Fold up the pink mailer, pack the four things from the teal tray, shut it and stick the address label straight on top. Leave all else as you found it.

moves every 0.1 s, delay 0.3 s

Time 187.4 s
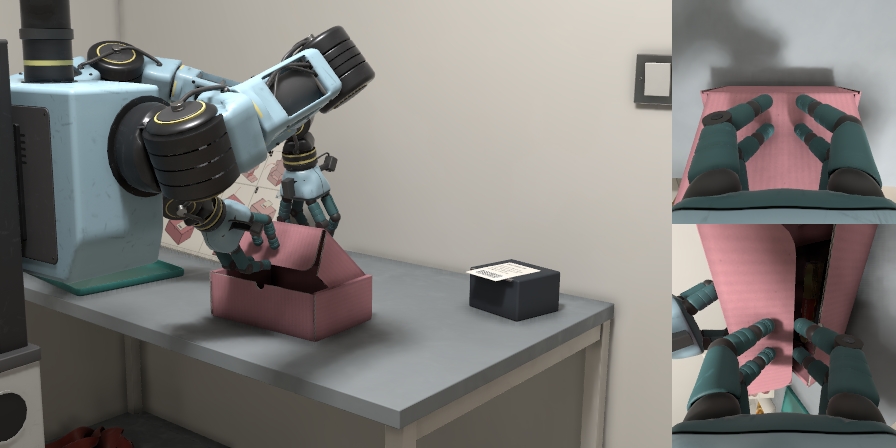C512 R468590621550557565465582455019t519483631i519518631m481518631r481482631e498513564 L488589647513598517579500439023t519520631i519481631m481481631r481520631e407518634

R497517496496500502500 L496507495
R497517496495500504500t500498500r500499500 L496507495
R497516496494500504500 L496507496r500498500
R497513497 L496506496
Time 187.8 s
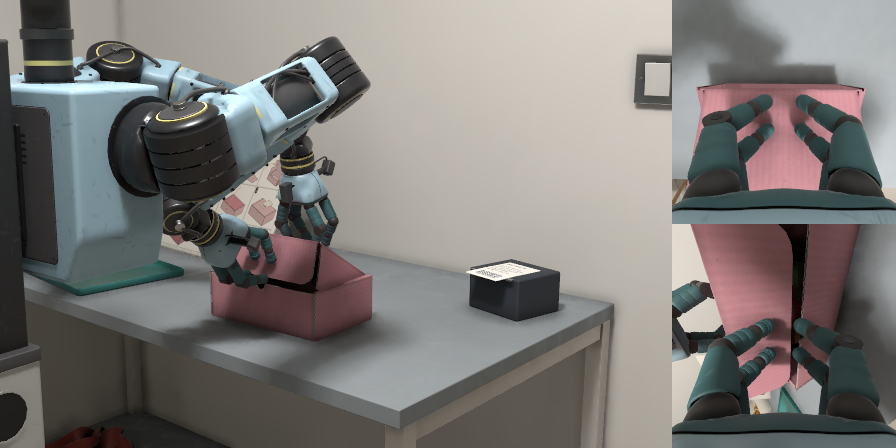C512 R467596620550558565465582454019t519483631i519518631m481518631r481483631e496516566 L488591646513598517579500439023t519520631i519481631m481481631r481521631e406518635

R498508498497501502500
hold
Rt500497501
Rr500498501
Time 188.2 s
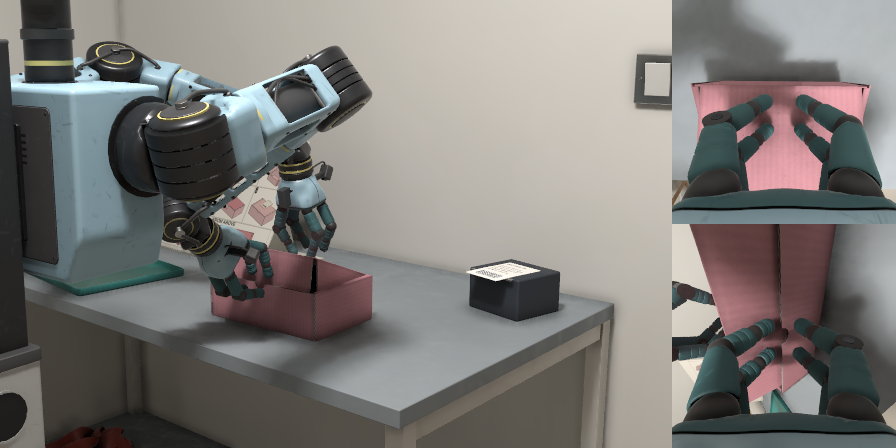C512 R466601618547563562462577450019t519483631i519518631m481518631r481483631e497519566 L487593645513598517579500439023t519520631i519481631m481480631r481520631e406518635

Lr500498499
R500497498 L499502499
R499487488e503488495 L498505499
R502475477498500501500r500498500 L497508499r500499500
R522471471492500505500t500501500r500500499 L496510498m500498501
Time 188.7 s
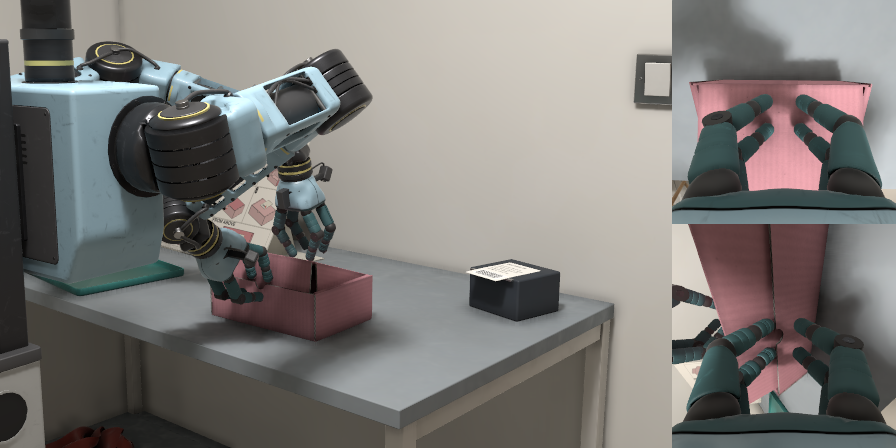C512 R466602618547565560460576449020t519482631i519518631m481518631r481482631e497520566 L487593645513598517579500439023t519520631i519481631m481481631r481520631e405518635

R545473471487500509500r500501500 L495509496
R563478475484500512500r500501500e555473418 L491502489
R571483480485501513500t500499500i500502500m500502500r500499500e547481414 L485494480r500500501
R571488489489503510500e535493426 L478490471r500501500
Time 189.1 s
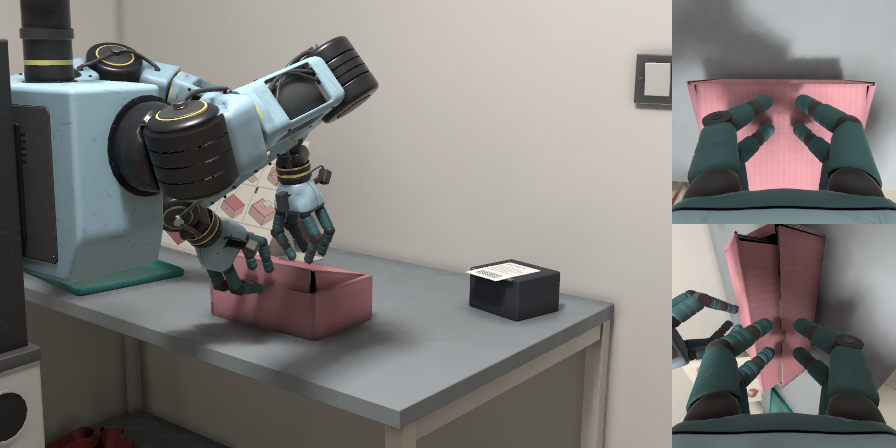C512 R467596612546567559459574447021t519480632i519518631m481518631r481481631e501515562 L486595644513598516579500439023t519520631i519481631m481481630r481519631e405518635

R571493500494504505500e527511443 L474491468r500501500
R570501512499506500500e522527463 L478498474m500501500
R572507522503508495500e516531482 L485505484
R572512529507509492500e509527498 L492510492
